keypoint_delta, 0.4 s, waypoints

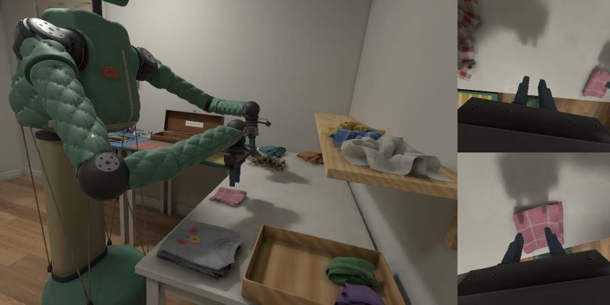R 53 360 924, 5 100 -2, -39 0 -92, 44. L 147 296 1222, 12 98 -19, -34 -14 -93, 20. Base. Camera 1213, 2 25 97, 100 -8 0

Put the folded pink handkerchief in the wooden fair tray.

R490498536504499500504499500 L500500500 B500500500
